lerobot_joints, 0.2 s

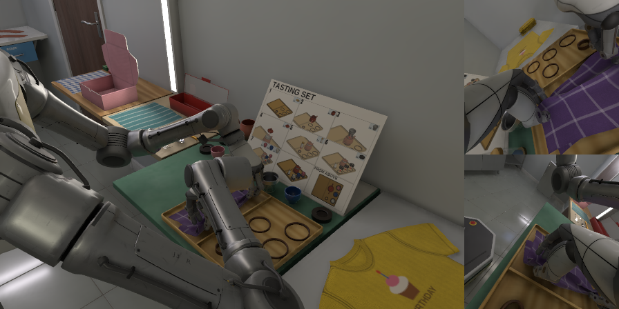R joints 41 37 -61 122 68 -64 -22, 445 -2 35, 0 1 -100, -19 98 1, 25, tips 15 30 134, 26 71 136, 7 71 135, -11 43 71. L joints 34 18 -28 96 56 -83 -34, 621 52 35, 1 -1 -100, -19 98 -1, 25, tips 15 -30 134, 25 -71 135, 6 -71 136, -11 -43 71. Torso joints 731. Base. Camera 144 -686 698, 43 74 -52, 86 -52 -2
{"right_j1.pos": 40.9, "right_j2.pos": 37.4, "right_j3.pos": -61.1, "right_j4.pos": 121.5, "right_j5.pos": 67.9, "right_j6.pos": -64.5, "right_j7.pos": -22.4, "right_grip.pos": 24, "right_thumb_x.pos": 15.2, "right_thumb_y.pos": 30.1, "right_thumb_z.pos": 133.9, "right_index_x.pos": 25.6, "right_index_y.pos": 70.8, "right_index_z.pos": 135.5, "right_middle_x.pos": 7.0, "right_middle_y.pos": 70.8, "right_middle_z.pos": 135.2, "right_ring_x.pos": -11.0, "right_ring_y.pos": 43.5, "right_ring_z.pos": 71.4, "left_j1.pos": 34.0, "left_j2.pos": 18.0, "left_j3.pos": -27.6, "left_j4.pos": 95.7, "left_j5.pos": 56.0, "left_j6.pos": -82.9, "left_j7.pos": -33.9, "left_grip.pos": 24, "left_thumb_x.pos": 15.2, "left_thumb_y.pos": -30.3, "left_thumb_z.pos": 134.3, "left_index_x.pos": 25.3, "left_index_y.pos": -70.7, "left_index_z.pos": 135.3, "left_middle_x.pos": 6.4, "left_middle_y.pos": -71.4, "left_middle_z.pos": 135.7, "left_ring_x.pos": -10.6, "left_ring_y.pos": -43.4, "left_ring_z.pos": 71.1, "t1.pos": 731.4, "forward.pos": 0.0, "left.pos": 0.0, "turn_left.pos": 0.0}

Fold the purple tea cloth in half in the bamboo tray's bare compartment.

{"right_j1.pos": 40.8, "right_j2.pos": 38.2, "right_j3.pos": -60.8, "right_j4.pos": 121.7, "right_j5.pos": 68.6, "right_j6.pos": -64.3, "right_j7.pos": -23.0, "right_grip.pos": 23, "right_thumb_x.pos": 15.2, "right_thumb_y.pos": 30.7, "right_thumb_z.pos": 134.3, "right_index_x.pos": 25.8, "right_index_y.pos": 70.2, "right_index_z.pos": 135.6, "right_middle_x.pos": 6.9, "right_middle_y.pos": 70.3, "right_middle_z.pos": 134.9, "right_ring_x.pos": -11.0, "right_ring_y.pos": 43.0, "right_ring_z.pos": 71.2, "left_j1.pos": 34.5, "left_j2.pos": 17.4, "left_j3.pos": -28.0, "left_j4.pos": 95.2, "left_j5.pos": 55.6, "left_j6.pos": -82.8, "left_j7.pos": -33.5, "left_grip.pos": 24, "left_thumb_x.pos": 15.0, "left_thumb_y.pos": -30.1, "left_thumb_z.pos": 134.3, "left_index_x.pos": 25.1, "left_index_y.pos": -70.7, "left_index_z.pos": 135.4, "left_middle_x.pos": 6.4, "left_middle_y.pos": -70.9, "left_middle_z.pos": 135.6, "left_ring_x.pos": -10.6, "left_ring_y.pos": -42.9, "left_ring_z.pos": 70.9, "t1.pos": 731.4, "forward.pos": 0.0, "left.pos": 0.0, "turn_left.pos": 0.0}
